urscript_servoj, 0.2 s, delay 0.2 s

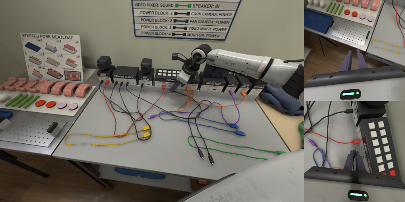R joints 79 58 -84 85 -97 62 -14, 600 -336 69, 38 16 -91, 64 -76 13, 11. L joints 92 86 -85 129 -107 73 45, 452 360 166, 50 0 -87, 0 -100 0, 20. Torso joints 394. Base. Head -22 45. Camera 145 -30 506, 66 -26 -71, -37 -93 0
servoj([1.3805, 1.0195, -1.4652, 1.4902, -1.6962, 1.0846, -0.2446]) # right
rq_move(233) # right
servoj([1.5989, 1.5031, -1.4805, 2.2508, -1.8592, 1.2803, 0.7848]) # left
rq_move(216) # left
set_torso([0.394])
set_base([0.000, 0.000, 0.0000])
set_head([-0.3770, 0.7843])

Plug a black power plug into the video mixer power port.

servoj([1.4624, 0.8759, -1.4820, 1.5761, -1.9253, 1.2807, 0.6322]) # right
rq_move(255) # right
servoj([1.5973, 1.5032, -1.4819, 2.2513, -1.8615, 1.2784, 0.7859]) # left
set_torso([0.395])
set_head([-0.3752, 0.7842])
